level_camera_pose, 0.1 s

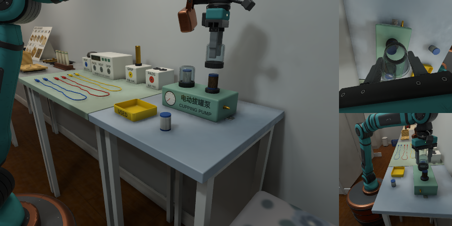R 142 73 700, 0 100 0, -40 0 -92, 56. Camera 275, 0 36 93, 100 -1 0
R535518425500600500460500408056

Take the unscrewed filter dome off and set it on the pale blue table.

R532520413500600500450500413046
